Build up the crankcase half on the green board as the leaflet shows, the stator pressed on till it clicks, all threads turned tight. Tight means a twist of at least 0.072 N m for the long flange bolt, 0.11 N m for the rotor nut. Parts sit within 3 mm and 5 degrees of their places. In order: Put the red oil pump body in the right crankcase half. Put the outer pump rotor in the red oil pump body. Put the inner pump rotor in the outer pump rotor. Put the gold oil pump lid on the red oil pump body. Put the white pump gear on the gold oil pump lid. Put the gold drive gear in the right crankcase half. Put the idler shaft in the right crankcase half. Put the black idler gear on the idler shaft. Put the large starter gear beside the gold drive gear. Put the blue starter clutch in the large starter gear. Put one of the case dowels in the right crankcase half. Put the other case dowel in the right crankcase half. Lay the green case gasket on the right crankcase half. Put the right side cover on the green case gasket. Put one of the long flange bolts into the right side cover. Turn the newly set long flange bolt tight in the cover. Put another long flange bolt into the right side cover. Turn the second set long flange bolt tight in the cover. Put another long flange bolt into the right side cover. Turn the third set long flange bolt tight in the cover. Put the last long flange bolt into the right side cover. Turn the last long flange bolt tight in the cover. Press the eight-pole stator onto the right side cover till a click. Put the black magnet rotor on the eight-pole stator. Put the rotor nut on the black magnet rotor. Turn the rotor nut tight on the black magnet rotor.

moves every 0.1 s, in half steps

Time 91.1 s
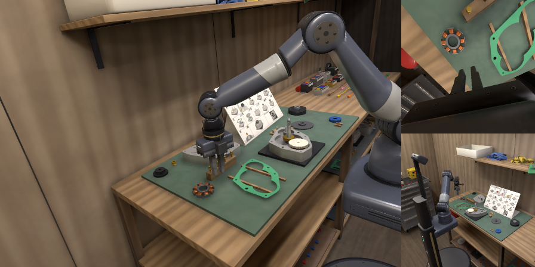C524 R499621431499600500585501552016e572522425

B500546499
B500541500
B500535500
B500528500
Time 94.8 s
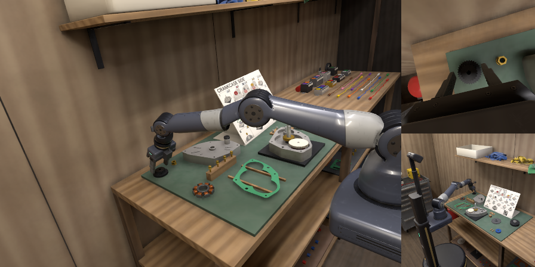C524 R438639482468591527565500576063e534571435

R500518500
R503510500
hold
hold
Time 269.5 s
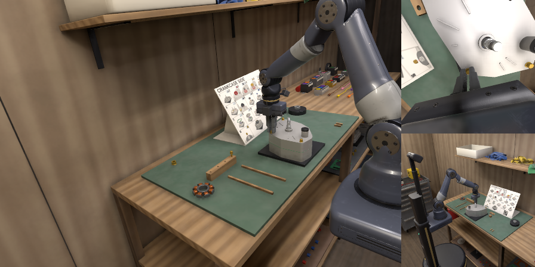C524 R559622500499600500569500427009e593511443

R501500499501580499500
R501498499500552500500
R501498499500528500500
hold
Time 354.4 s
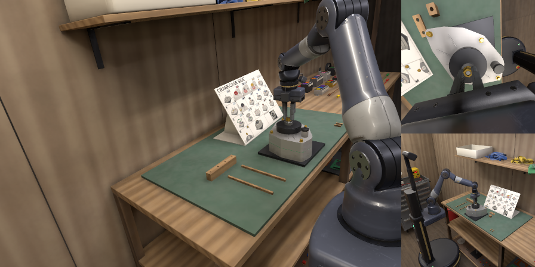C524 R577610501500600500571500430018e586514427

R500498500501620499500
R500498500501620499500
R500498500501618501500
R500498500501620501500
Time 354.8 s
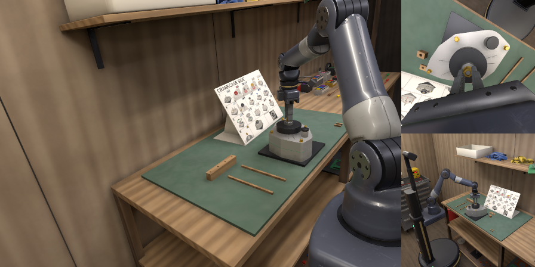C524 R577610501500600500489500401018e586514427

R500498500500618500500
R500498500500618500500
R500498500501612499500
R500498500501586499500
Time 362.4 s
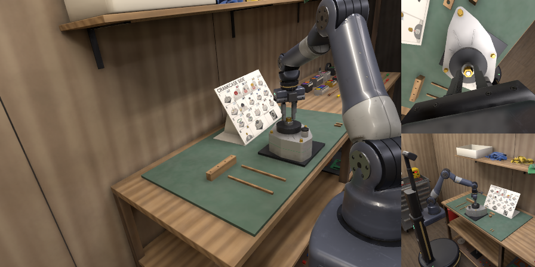C524 R577610501500600501598500517028e586513426

R501498499500382500500
R501498499500382500500
R500500500499384499500
R500500500499382499500
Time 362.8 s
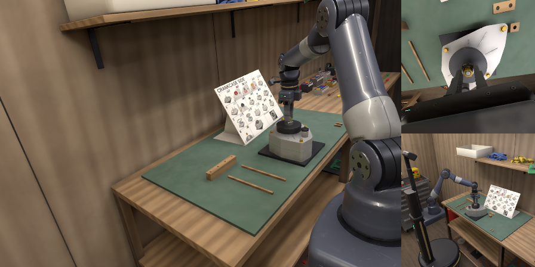C524 R577610501499600501558500582028e586514427

R500498497500380500500
R500498497501382501500
R501498499500384500500
R501500499500386500500
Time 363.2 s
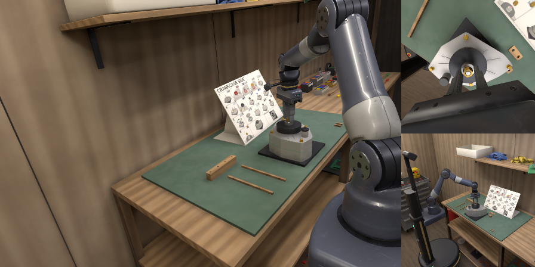C524 R577610501499600500472500596028e586514427

R499500499500414500500
R499498499501452499482
R501498499501492499500
R501500499500530500500
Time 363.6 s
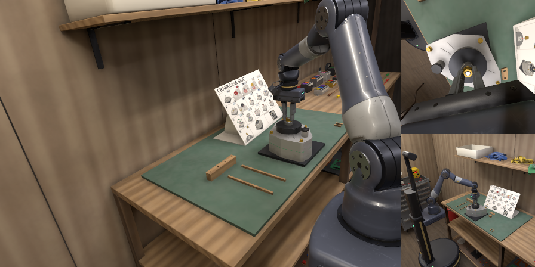C524 R577610501500600501429500570019e586513426

R500500500501570501500
R500500500501602501500
R500500500500616500500
R500500500500618500500
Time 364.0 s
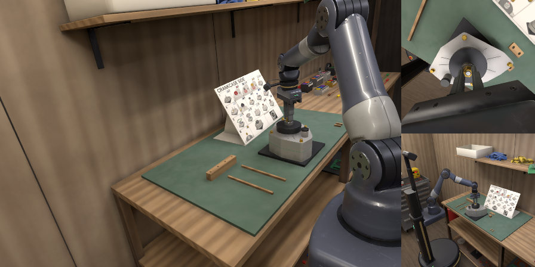C524 R577610501500600501478499598018e586514427

R500500500501618501500
R500500500501618501500
R501500499500618500500
R501500499500620500500
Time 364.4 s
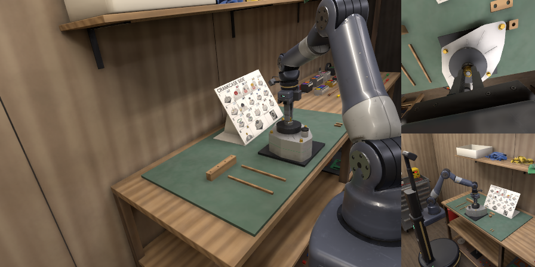C524 R577610501500600500562500578018e586514427

R501500499501620501500
R499500499501618501500
R499500499500620500500
R499500499500618500500
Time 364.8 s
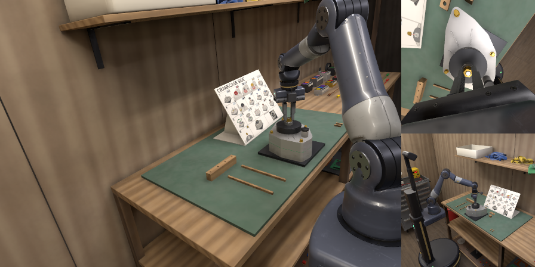C524 R577610501500600500600500500018e586514427

R499500499500618500500
R499500499500616500500
R499500499500618500500
R499500499500618500500
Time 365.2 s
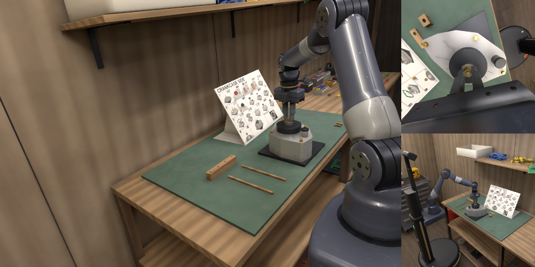C524 R577610501500600500553500415018e586514427

R499500499500618500500
R499500499500618500500
R499500499500618500500
R499500499500618500500
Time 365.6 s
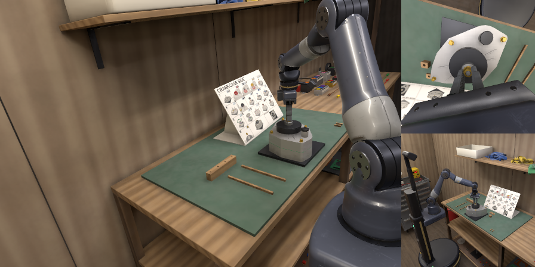C524 R577610501500600500467500406018e586514427

R499500499500618500500
R500500500500614500500
R500500500500586500500
R500500500500548500510
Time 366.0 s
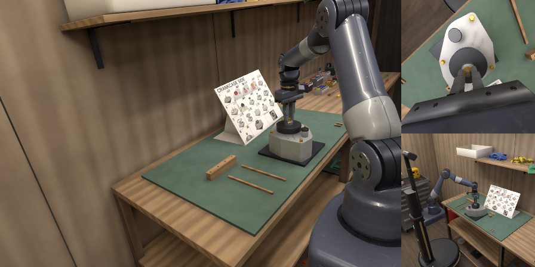C524 R577610501500600500410500457018e586514427

R500500500500508500500
R500500500500472500500
R499498499501430499500
R500498497500396500500
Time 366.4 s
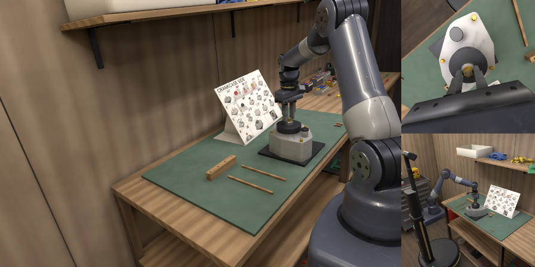C524 R577611501500600500414500449028e586514427

R501498499500386500500
R500500500500384500500
R499500499500380500500
R501498499500380500500
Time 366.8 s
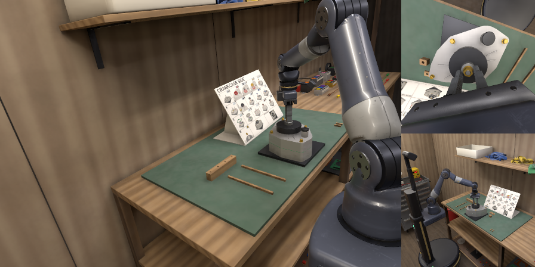C524 R577611501500600500495500400028e586514427

R501498499500382500500
R501498499500384500500
R500500497500382500500
R500500497500382500500
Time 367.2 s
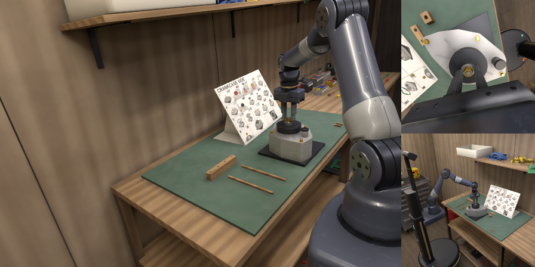C524 R577610501500600501567501426028e586514426

R500498500500382500500
R500498500500382500500
R501500499500382500500
R501500499500382500500
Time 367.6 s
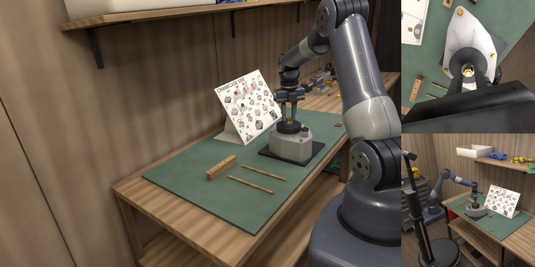C524 R577611501499600501598500517028e586514427

R500498500500382500500
R499498499500380500500
R500500497500382500500
R501500499501380499500
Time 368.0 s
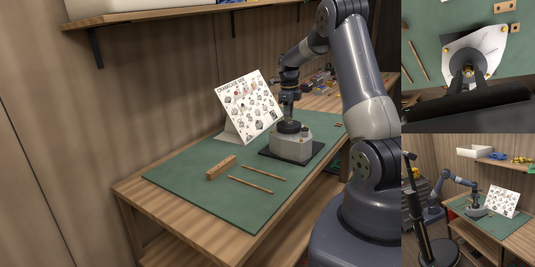C524 R577611501499600500548500588028e586514427

R501498499501382499500
R499498499500382500500
R499500499500382500500
R501500499500388500500
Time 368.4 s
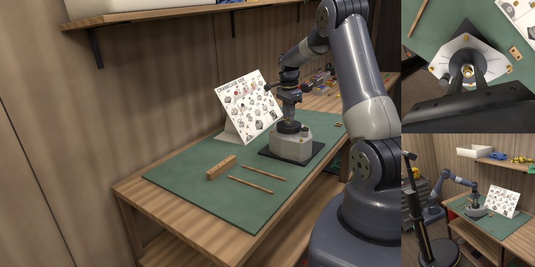C524 R577611501499600500461499592028e586514427

R501498499500416500500
R501498499500446500500
R501500499500474500500
hold
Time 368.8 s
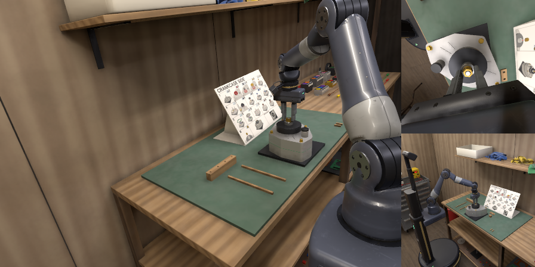C524 R577610501499600500425499567028e586514427

hold
R499498499
R499498499501502499481
R500498500501516499500
R501498499500538500500
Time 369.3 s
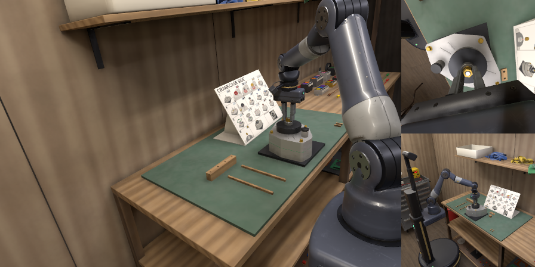C524 R577611501500600501426500567022e586514427

R500498500500570500500
R500498500500600500500
R500498500501612501500
R500500500501614501500
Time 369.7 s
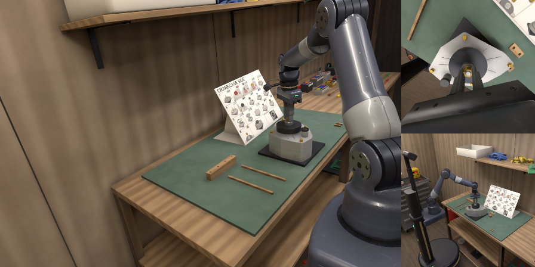C524 R577611501500600500488500599018e586514427

R500500500500614500500
R500500500500616500500
R500500500501616501500
R500500500501614501500
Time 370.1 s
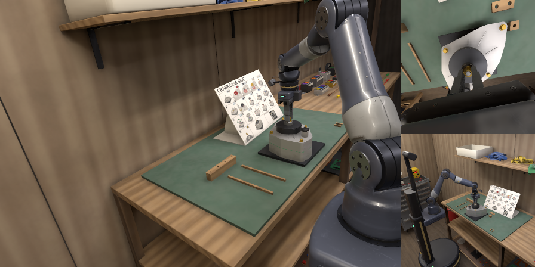C524 R577611501500600500569500573018e586514427

R500500500500614500500
R500500500500614500500
R499498499500614500500
R499498499500616500500
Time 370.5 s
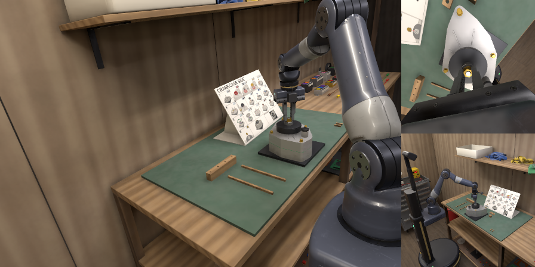C524 R577611501500600500600500495018e586514427

R499498499500614500500
R499498499500616500500
R499498499501616499500
R499498499501612499500
